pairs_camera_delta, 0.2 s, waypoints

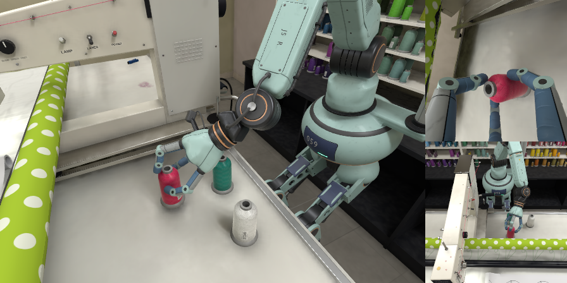R -105 77 531, -76 54 36, 65 60 48, 43, tips 0 -24 143, 29 13 145, -29 13 146. Camera 1216, -4 -81 -59

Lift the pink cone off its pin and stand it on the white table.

position x=+1 y=+11 z=+8 rotation rx=+0.2 ry=+0.4 rz=-0.5 grip=-14 thumb thumb_x=+0 thumb_y=+2 thumb_z=-1 index index_x=-18 index_y=-4 index_z=-6 middle middle_x=+19 middle_y=-4 middle_z=-6
